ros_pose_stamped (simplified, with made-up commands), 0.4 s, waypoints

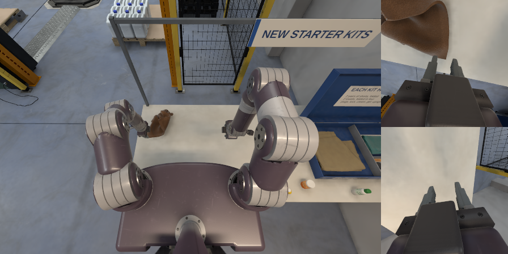R 399 -213 1041, 41 -3 -91, 91 0 41, 50. L 461 304 866, 11 0 -99, -99 1 -11, 35. Base. Head 0 62. Camera 8 1 1828, 47 0 -88, 0 -100 0
right_pose: {position: {x: 0.3987, y: -0.2125, z: 1.0411}, orientation: {x: 0.693, y: 0.690, z: 0.137, w: 0.158}}
right_gripper: {position: 0.0500}
left_pose: {position: {x: 0.4605, y: 0.3045, z: 0.8664}, orientation: {x: -0.701, y: 0.711, z: -0.039, w: 0.036}}
left_gripper: {position: 0.0354}
base: {forward: 0.0000, left: 0.0000, turn_left: 0.000}
head: {pan: -0.001, tilt: 1.084}

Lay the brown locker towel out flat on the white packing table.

right_pose: {position: {x: 0.3983, y: -0.2133, z: 1.0405}, orientation: {x: 0.693, y: 0.689, z: 0.141, w: 0.161}}
left_pose: {position: {x: 0.4626, y: 0.3087, z: 0.8610}, orientation: {x: -0.701, y: 0.711, z: -0.039, w: 0.040}}
base: {forward: 0.0001, left: 0.0001, turn_left: 0.000}
